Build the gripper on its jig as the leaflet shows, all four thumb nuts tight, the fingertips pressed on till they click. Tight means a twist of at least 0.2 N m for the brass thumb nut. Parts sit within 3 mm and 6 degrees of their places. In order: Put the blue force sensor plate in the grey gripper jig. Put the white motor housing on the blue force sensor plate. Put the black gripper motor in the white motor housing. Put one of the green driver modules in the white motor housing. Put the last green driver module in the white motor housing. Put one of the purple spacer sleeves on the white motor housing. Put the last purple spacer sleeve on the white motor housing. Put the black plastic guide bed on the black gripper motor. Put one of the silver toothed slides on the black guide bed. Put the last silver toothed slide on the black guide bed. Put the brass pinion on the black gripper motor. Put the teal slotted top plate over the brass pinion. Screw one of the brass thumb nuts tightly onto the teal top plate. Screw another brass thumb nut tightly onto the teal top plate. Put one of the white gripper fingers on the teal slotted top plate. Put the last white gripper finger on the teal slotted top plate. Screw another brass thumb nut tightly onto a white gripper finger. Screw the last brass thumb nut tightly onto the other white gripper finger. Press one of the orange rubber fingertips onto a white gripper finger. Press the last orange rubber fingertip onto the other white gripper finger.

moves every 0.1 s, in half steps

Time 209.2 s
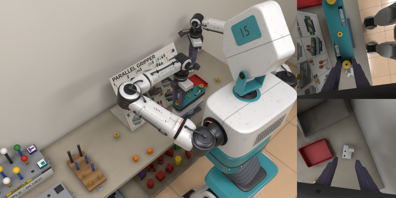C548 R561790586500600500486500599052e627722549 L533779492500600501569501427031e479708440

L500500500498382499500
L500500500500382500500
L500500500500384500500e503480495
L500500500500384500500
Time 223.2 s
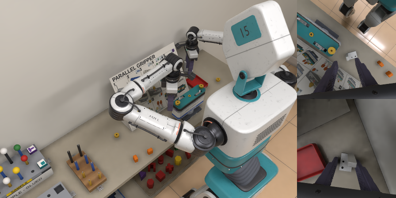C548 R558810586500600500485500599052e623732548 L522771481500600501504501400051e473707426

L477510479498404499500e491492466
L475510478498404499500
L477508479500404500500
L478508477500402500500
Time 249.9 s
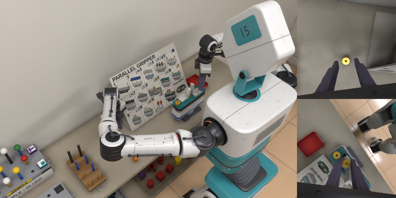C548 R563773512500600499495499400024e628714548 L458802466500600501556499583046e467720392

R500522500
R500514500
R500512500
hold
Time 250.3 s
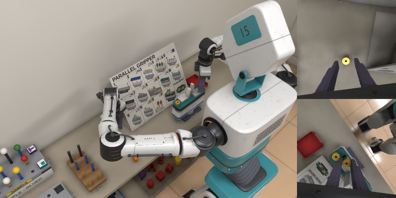C548 R563775512500600499495499400024e628716549 L458802466500600501556499583046e467720392

hold
R500502500500546500500
R500502500500592500500e505484498
R500502500500610500500
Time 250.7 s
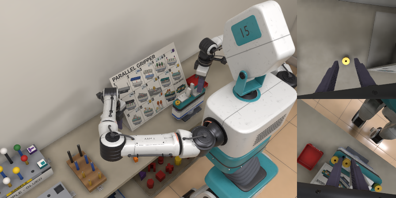C548 R563775512500600499453499412024e629715549 L458802466500600501556499583046e467720392

R502502501498612499500
R502502501498610499500
R503502499499610497500
R503502499501610498500e502480496
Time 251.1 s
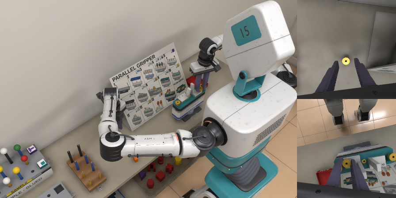C548 R563775512500600499403500476024e629712548 L458802466500600501556499583046e467720392

R501502498500610500500
R501502498498612499500
R501502498498612499500e498484495
R501502498499610497500
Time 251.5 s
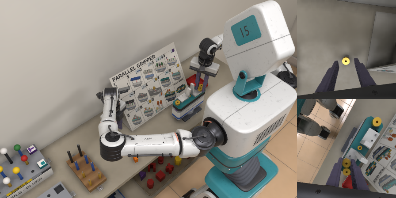C548 R563775512499600500417500556024e630708547 L458802466500600501556499583046e467720392

R501502498498610499500
R501500498498610499500e501480494
R501500498498610499500
R502500496499610497500
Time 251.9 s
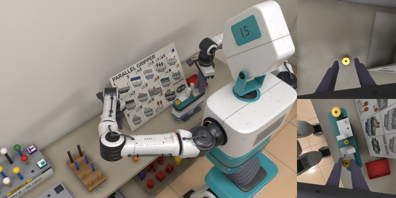C548 R563776512500600500495500600024e630703546 L458802466500600501556499583046e467720392

R502500496498610499500e500476491
R499500497498610499500
R499500497498610499500
R499500497498610499500
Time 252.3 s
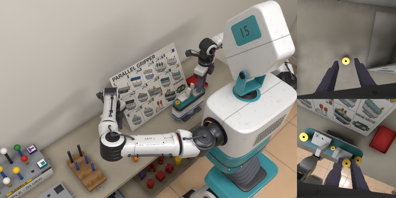C548 R563776512500600500563500578024e630699545 L458802466500600501556499583046e467720392

R499500497498610499500
R499500497498610499500e499474488
R501500498498612499500
R500500500500612500500
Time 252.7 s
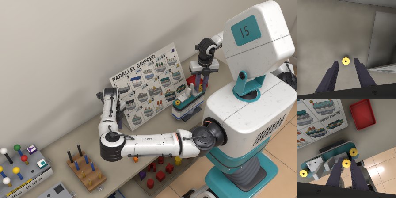C548 R563776512500600499600500505024e630694542 L458802466500600501556499583046e467720392

R500500500500610500500
R500500500498610499500e497472485
R500500500499602497500
R500500500501564498500
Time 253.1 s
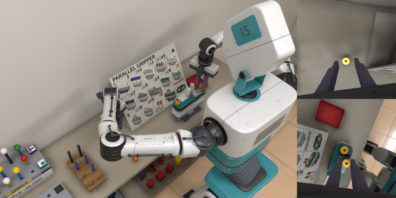C548 R563776512500600499576500435024e630689540 L458802466500600501556499583046e467720392

hold
R500500500500504500500
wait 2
R500500500500500500510
R500500500500500500506
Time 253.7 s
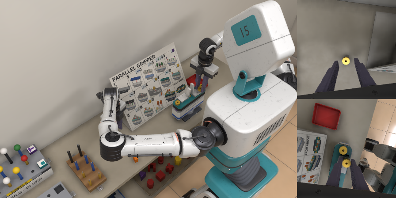C548 R563776512500600499573500431024e630688539 L458802466500600501556499583046e467720392

hold
hold
hold
hold
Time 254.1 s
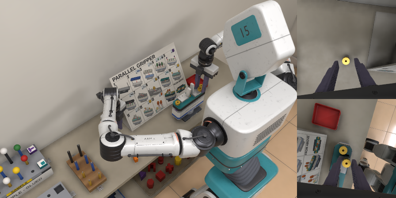C548 R563776512500600499573500431030e630688539 L458802466500600501556499583046e467720392

R500500500500492500500
R500498500498450504500
R500498500498406508500
R502498501500386509500
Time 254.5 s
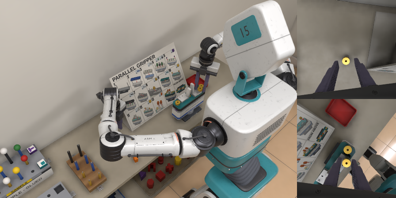C548 R563775512497600498596503472030e632691541 L458802466500600501556499583046e467720392

R502498501503384508500
R500498500504384505500e506522510
R500498500507382504500
R498498499507382504500
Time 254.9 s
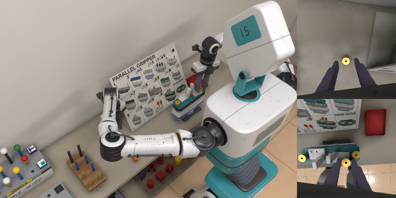C548 R563775512495600498582505557030e634697544 L458802466500600501556499583046e467720392

R500500500505384503500
R500502500505384503500e500520509
R500500500505382503500
R500500500505382503500
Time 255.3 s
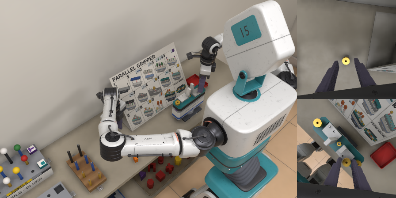C548 R563775512495600497508503600030e634702546 L458802466500600501556499583046e467720392

R500500500505384503500e499520506
R500500500505384503500
R500500500505382503500
R500502500505382503500e500514504
